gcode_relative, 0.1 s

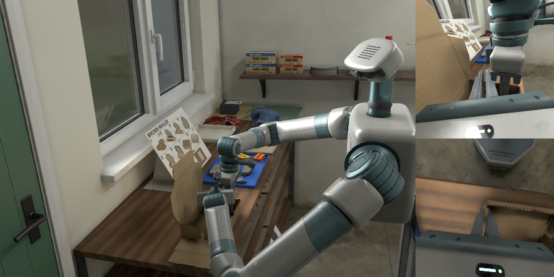R 544 -112 20, 2 -1 -100, 3 100 0, 9. L 599 -103 100, 29 -91 -29, -95 -31 2, 7. Base. Camera 164 1217 821, 30 -89 -34, -95 -31 -6

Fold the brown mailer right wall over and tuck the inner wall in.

T1 G91 G1 X0.0 Y0.0 Z0.0 A0.2 B0.0 C0.0 S8.8
T2 G91 G1 X0.0 Y0.0 Z0.0 A0.0 B0.0 C0.0 S8.4
